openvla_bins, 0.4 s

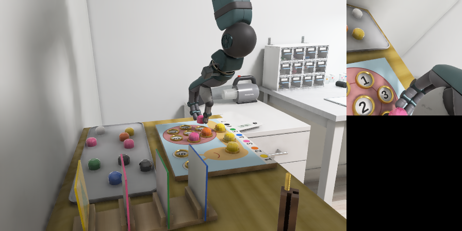R 77 4 743, 3 95 32, -54 -25 80, 20, tips 15 29 124, 21 64 125, 4 64 125. Camera 1085, -4 -95 -30

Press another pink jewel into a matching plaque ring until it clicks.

129 140 132 128 128 128 12 128 128 128 128 128 128 128 128 128
